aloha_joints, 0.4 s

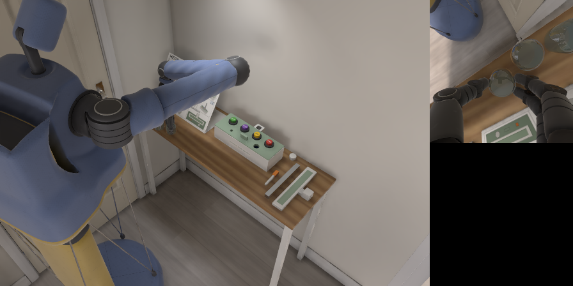R joints 85 23 -112 105 -67 -11 133, 656 -31 43, 0 1 -100, 79 61 1, 50, tips 0 -37 177, 15 35 178, -15 36 178. Torso joints 825. Base. Camera -536 -935 1441, 61 32 -72, 47 -88 0
[1.481, 0.397, -1.960, 1.830, -1.175, -0.194, 2.321, 0.33, 0.000, -0.037, 0.177, 0.015, 0.035, 0.178, -0.015, 0.036, 0.178, 0.825, 0.000, 0.000, 0.000]

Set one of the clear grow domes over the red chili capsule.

[1.511, 0.403, -1.967, 1.852, -1.182, -0.180, 2.329, 0.22, 0.000, -0.028, 0.175, 0.015, 0.029, 0.177, -0.015, 0.030, 0.177, 0.825, 0.000, 0.000, 0.000]
